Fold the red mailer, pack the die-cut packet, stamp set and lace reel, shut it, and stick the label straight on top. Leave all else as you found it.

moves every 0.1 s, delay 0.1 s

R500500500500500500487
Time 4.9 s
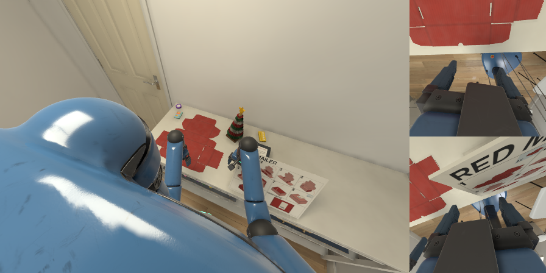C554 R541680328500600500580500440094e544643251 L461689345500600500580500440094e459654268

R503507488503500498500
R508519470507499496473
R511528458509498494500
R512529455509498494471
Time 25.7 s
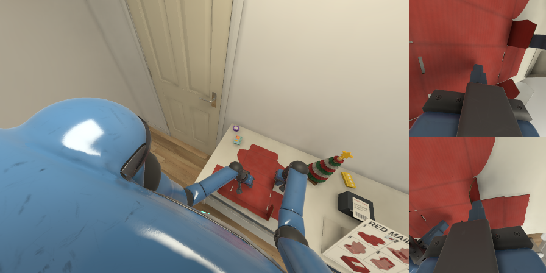C554 R604710314498600503588503452000e566644245 L567718315553584487570448451000e470653280

R457506491511499506500 L468477497507498515500
R457515496511499506500 L469483497506498516500
R461521498510499505500 L471487498506498516500
R468529500507500504500 L471489497506497516500
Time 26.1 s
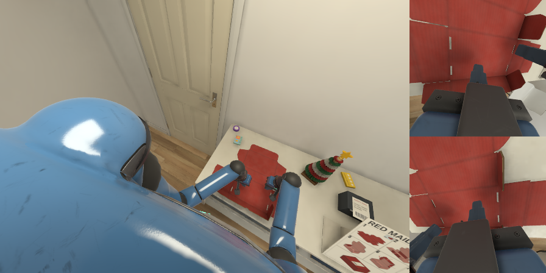C554 R587713311491598518588516455000e558651231 L554708314534594497581469450000e466654277

R476534500 L470489496506497516500
R486529500 L466489493505498516500
R495519500 L461491488503498515500
R500512500 L459496480500499511500
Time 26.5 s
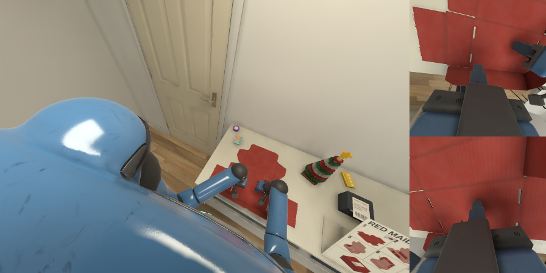C554 R578726311488597522587520455000e553652226 L540703311511599506587493451000e462654274

R501511499 L459502473498500507500
R501512499 L461507472496500505500
L464512474495500503500
L474524482496500502500
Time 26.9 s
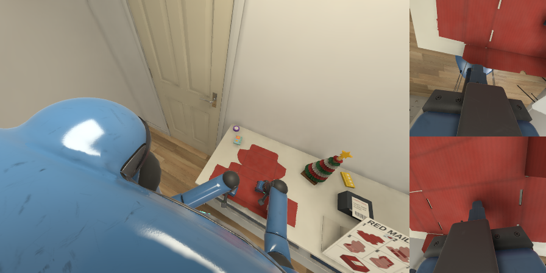C553 R579727312488597523587521455000e555652228 L523705301502600503588500452000e451654270

L483537490
L490545495499500501500
L494544499
L499527501
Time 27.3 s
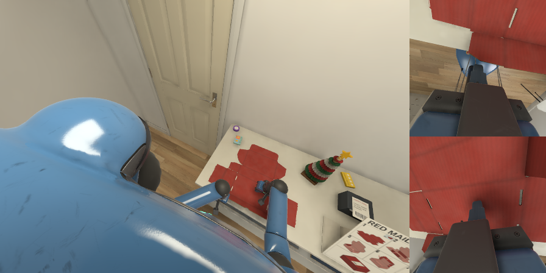C554 R579727312488597522587521455000e555652228 L515723295500600500588500452000e442652267

L501509501
hold
hold
hold
hold
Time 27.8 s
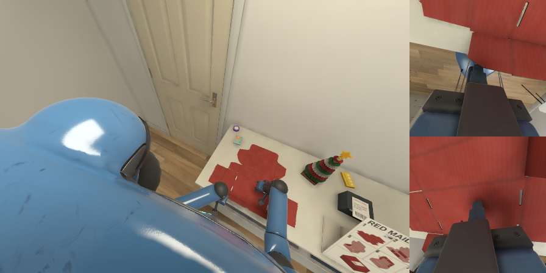C553 R579727312488597522587521455000e555652228 L515726295500600500588500452000e442652267

L502500503
L503500504
hold
L502501502
hold
